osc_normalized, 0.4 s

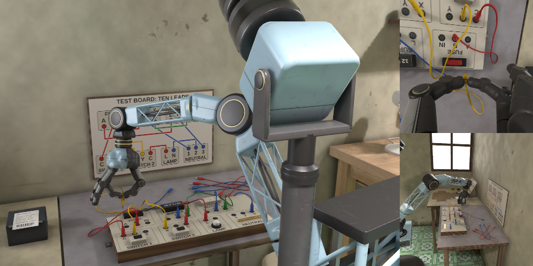R 754 205 925, -16 14 -98, 20 97 11, 4, tips 0 -16 159, 30 97 175, 0 11 161, -30 97 176. Camera -469 645 1519, 82 -51 -27, -53 -85 0

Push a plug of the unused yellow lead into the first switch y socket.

[-0.235, -0.025, 0.257, -0.034, -0.050, 0.246, 1.00, 0.000, 0.000, 0.000, 0.000, 0.000, 0.000, 0.000, 0.000, 0.000, 0.000, 0.000, 0.000]
